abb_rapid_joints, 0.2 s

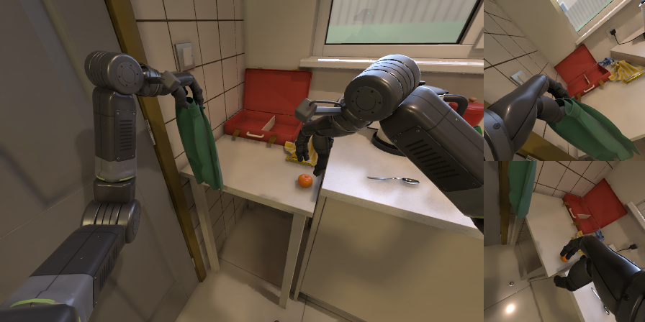R joints 91 11 -54 87 60 -93 29, 546 31 1054, 0 0 -100, 82 57 0, 46, tips 15 17 124, 24 77 125, 6 78 125, -10 40 66, -21 39 60. L joints 68 34 0 100 39 -94 4, 593 361 1144, 47 -4 -88, -88 7 -47, 2, tips 16 -41 122, 24 -59 125, 6 -58 124, -10 -43 56, -22 -42 51. Torso joints 225. Base. Head 21 29. Camera 133 35 1330, 76 32 -57, 36 -93 -4
T_ROB_R: MoveAbsJ [90.6,11.5,-53.8,86.7,60.5,-92.8,28.9], vmax, fine, tool0;
T_ROB_R: g_MoveTo 45.8;
T_ROB_R: Set_thumb [14.7,16.6,124.4];
T_ROB_R: Set_index [23.6,77.1,125.5];
T_ROB_R: Set_middle [6.3,77.5,125.4];
T_ROB_R: Set_ring [-9.8,39.8,66.5];
T_ROB_R: Set_little [-21.0,39.3,59.8];
T_ROB_L: MoveAbsJ [68.1,34.2,-0.1,99.6,38.7,-94.3,3.9], vmax, fine, tool0;
T_ROB_L: g_MoveTo 2.1;
T_ROB_L: Set_thumb [15.9,-41.4,122.1];
T_ROB_L: Set_index [23.6,-59.1,124.9];
T_ROB_L: Set_middle [5.5,-58.0,124.4];
T_ROB_L: Set_ring [-10.0,-42.7,56.0];
T_ROB_L: Set_little [-21.8,-41.9,50.6];
Set_torso [224.9];
Set_base [0.0,0.0,0.0];
Set_head [21.2,28.7];

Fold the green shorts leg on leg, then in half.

T_ROB_R: g_MoveTo 45.7;
T_ROB_R: Set_thumb [14.7,16.7,124.4];
T_ROB_R: Set_index [23.6,76.9,125.5];
T_ROB_R: Set_middle [6.3,77.4,125.4];
T_ROB_R: Set_little [-20.7,39.3,59.9];
T_ROB_L: MoveAbsJ [66.4,36.0,1.0,98.4,40.4,-94.7,1.9], vmax, fine, tool0;
T_ROB_L: g_MoveTo 0.0;
T_ROB_L: Set_thumb [17.1,-54.2,117.0];
T_ROB_L: Set_index [22.1,-50.4,121.8];
T_ROB_L: Set_middle [5.9,-50.7,121.3];
T_ROB_L: Set_ring [-10.1,-43.0,55.9];
T_ROB_L: Set_little [-21.4,-41.6,50.9];
Set_base [0.1,0.0,0.0];
